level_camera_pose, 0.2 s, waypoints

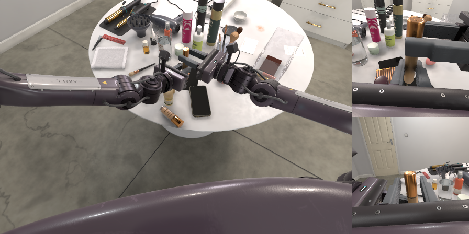R 34 414 491, -83 0 56, 56 0 83, 36. L 34 477 492, 53 34 77, 82 0 -57, 19. Camera 1401, 0 86 51, 100 0 0
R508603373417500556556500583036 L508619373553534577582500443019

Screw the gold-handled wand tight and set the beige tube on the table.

R508603373419520555556501583036 L508619373553534578582500443013
